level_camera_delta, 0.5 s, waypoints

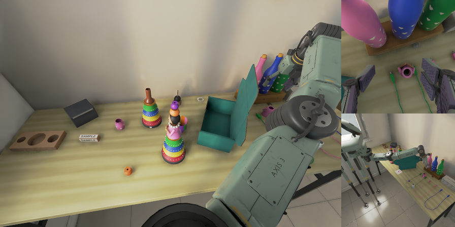R 502 369 580, 6 94 33, 98 0 -17, 82. Base. Camera 546, 0 69 72, 100 0 0

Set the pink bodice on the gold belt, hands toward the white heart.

R528580491498501500500 B500500500
